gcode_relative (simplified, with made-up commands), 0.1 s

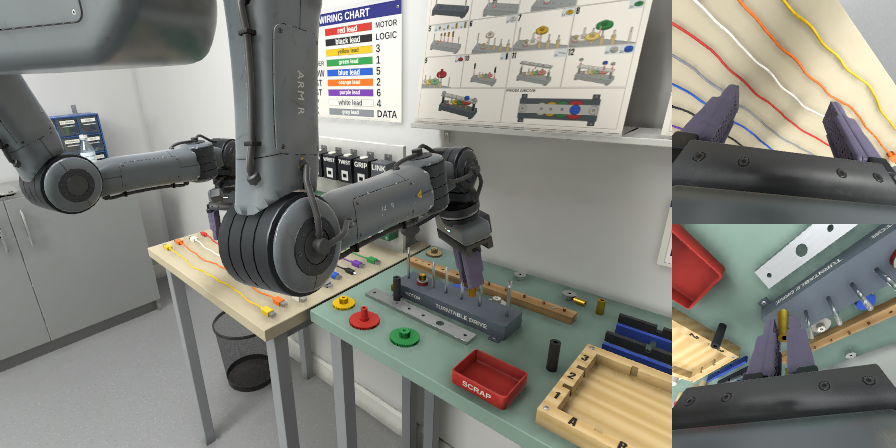R 297 -454 897, 12 -21 -97, 86 51 0, 13. L 481 108 876, 0 0 -100, 0 100 0, 94. Base. Camera -409 -407 1261, 90 25 -35, 25 -97 -5

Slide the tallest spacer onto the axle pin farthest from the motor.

T1 G91 G1 X15.0 Y-6.3 Z6.5 A0.0 B0.0 C2.2 S0.0
